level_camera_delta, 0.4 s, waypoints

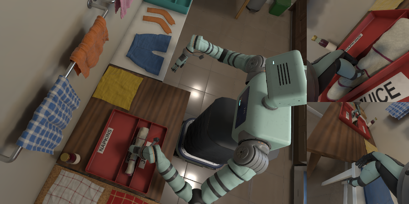R 238 936 617, 0 100 0, -81 0 -59, 43, tips 13 11 104, 18 67 105, 4 68 105. L -21 997 106, -1 100 0, 97 1 -22, 0, tips 12 -31 103, 19 -42 106, 4 -44 105. Base. Camera 1024, 8 92 37, 100 -8 0

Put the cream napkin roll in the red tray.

R500500500500500500500t500500500i500500500m500500500 L500501499500500500524t500510501i499485500m500487501 B500500500
